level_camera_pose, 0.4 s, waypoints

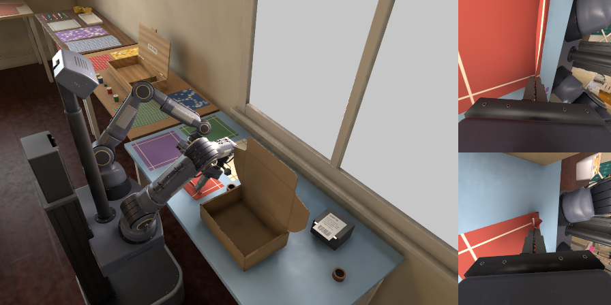R -103 1041 1029, -56 71 -43, -56 -71 -43, 2. L -214 1041 1174, -56 71 -43, -56 -70 -43, 2. Base. Camera 1070, 2 63 78, 100 -3 0
R474760507444571457444429457002 L446760544444571457444430457002 B500500500

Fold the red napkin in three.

R474760507444571457444429457042 L447760544444571457444429457042
